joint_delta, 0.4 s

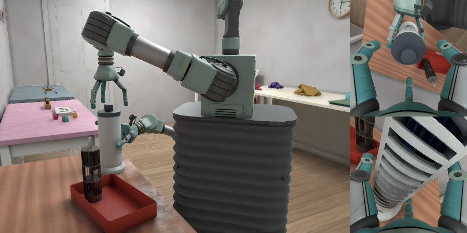R joints 20 15 -32 107 -128 46 -137, 513 63 862, 46 87 -14, 88 -47 0, 142, tips 0 -85 146, 74 43 145, -73 43 145. L joints 117 21 -106 94 -97 100 -130, 494 72 1027, 0 0 -100, -98 -22 0, 130, tips 0 72 147, 62 -37 146, -65 -36 147. Torso joints 312. Base. Camera -80 1092 1224, 27 -94 -22, -96 -28 0

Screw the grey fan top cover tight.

R489521509528504506509500t500503501i497498502m502499501 L552488504453529556440496t500498500i500501500m503500500 B500500500
